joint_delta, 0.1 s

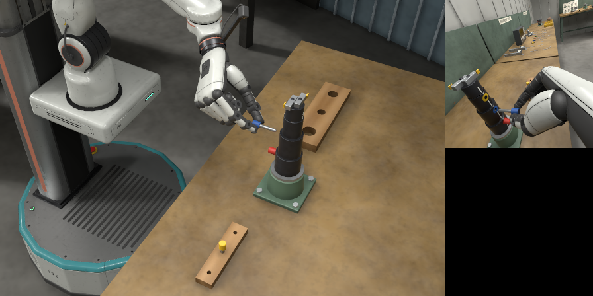R joints -5 -6 125 -89 50 152, 647 -102 180, 76 -1 -64, -1 -100 0, 1, tips 21 51 176, 22 82 178, 9 64 89, -14 60 79, -31 59 72. Torso joints 376. Base. Camera 1048 -981 1043, -34 62 -70, 88 48 0

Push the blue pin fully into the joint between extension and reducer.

R497513490495510512499t501513496i502487495m500500500r500500500l501500500 B500500500
